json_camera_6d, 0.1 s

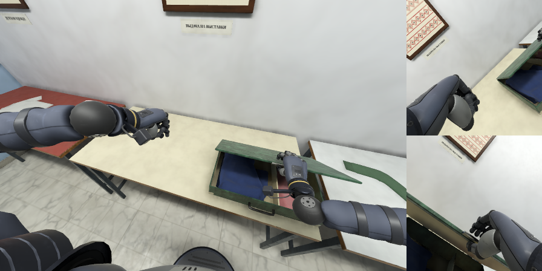R 324 114 573, 16 8 98, 18 -98 5, 19, tips 15 30 124, 21 64 125, 4 64 125, -12 64 122, -27 66 109. L -130 -5 475, 13 53 84, -49 77 -41, 0, tips 21 -44 81, 17 -47 124, 6 -43 74, -10 -40 66, -22 -39 59. Base. Head 10 45. Camera 810, 0 -71 -71
{"right": {"position": [0.324, 0.114, 0.573], "rotation": [-0.971, -0.169, 0.166, 0.180, -0.983, 0.048], "gripper": 0.019, "thumb": [0.015, 0.030, 0.124], "index": [0.021, 0.064, 0.125], "middle": [0.004, 0.064, 0.125], "ring": [-0.012, 0.064, 0.122], "little": [-0.027, 0.066, 0.109]}, "left": {"position": [-0.130, -0.005, 0.475], "rotation": [0.862, 0.360, -0.357, -0.490, 0.771, -0.406], "gripper": 0.000, "thumb": [0.021, -0.044, 0.081], "index": [0.017, -0.047, 0.124], "middle": [0.006, -0.043, 0.074], "ring": [-0.010, -0.040, 0.066], "little": [-0.022, -0.039, 0.059]}, "base": [0.000, 0.000, 0.000], "head": [0.173, 0.786]}

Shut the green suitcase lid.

{"right": {"position": [0.319, 0.140, 0.578], "rotation": [-0.971, -0.167, 0.169, 0.174, -0.984, 0.026], "gripper": 0.017, "thumb": [0.015, 0.032, 0.123], "index": [0.021, 0.063, 0.126], "middle": [0.004, 0.064, 0.125], "ring": [-0.012, 0.064, 0.122], "little": [-0.027, 0.067, 0.110]}, "left": {"position": [-0.130, -0.005, 0.475], "rotation": [0.862, 0.360, -0.357, -0.490, 0.771, -0.406], "gripper": 0.000, "thumb": [0.022, -0.044, 0.081], "index": [0.017, -0.047, 0.125], "middle": [0.006, -0.043, 0.074], "ring": [-0.010, -0.040, 0.066], "little": [-0.022, -0.039, 0.059]}, "base": [0.000, 0.000, 0.000], "head": [0.173, 0.787]}
